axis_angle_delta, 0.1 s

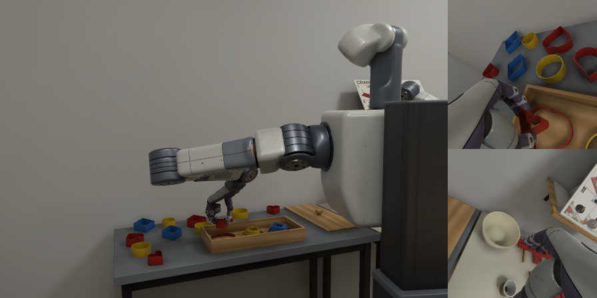R 556 -285 1141, 0 0 -100, 100 0 0, 96, tips 15 -12 123, 21 106 124, 4 106 125, -13 107 122, -28 104 102. L 424 399 889, 0 0 -100, -47 -88 0, 31, tips 15 -22 124, 24 -69 126, 6 -68 125, -10 -42 56, -22 -42 51. Base. Camera -766 446 1281, 99 -5 -11, -6 -100 -3

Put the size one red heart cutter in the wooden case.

right position: 0.0 0.0 0.0
left position: 0.1 -0.1 -0.5; rotation: 0.00 0.00 1.00 0.5; gripper: 1.6; thumb: 0.1 -0.8 -0.1; index: -0.2 0.4 -0.1; middle: 0.0 0.3 -0.1; ring: 0.0 0.0 0.0; little: 0.0 0.0 0.0
base: 0.0 0.0 0.0
